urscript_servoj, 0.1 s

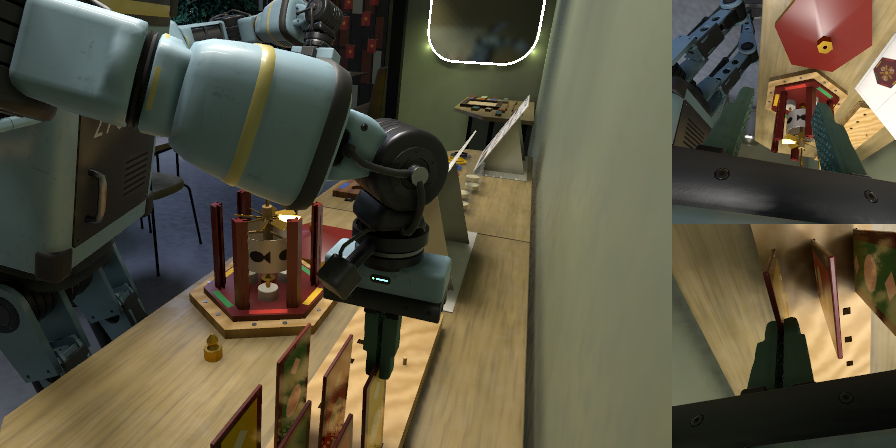R joints 115 47 -121 74 104 -71 129, 552 -393 158, 1 -2 -100, -96 27 -2, 3. L joints 128 78 -103 110 -57 93 -74, 357 353 320, -13 -40 -91, 95 -32 1, 50. Torso joints 497. Base. Camera 532 -796 468, -7 93 -37, 99 9 4
servoj([2.0067, 0.8124, -2.1136, 1.2910, 1.8089, -1.2446, 2.2471]) # right
rq_move(248) # right
servoj([2.2349, 1.3662, -1.7992, 1.9234, -0.9944, 1.6158, -1.2987]) # left
rq_move(138) # left
set_torso([0.497])
set_base([0.000, 0.000, 0.0000])

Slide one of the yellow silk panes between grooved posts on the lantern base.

servoj([2.0384, 0.8195, -2.0988, 1.2978, 1.8197, -1.2939, 2.2431]) # right
rq_move(255) # right
servoj([2.2355, 1.3683, -1.7989, 1.9251, -0.9945, 1.6162, -1.2987]) # left
set_base([0.000, 0.000, 0.0001])
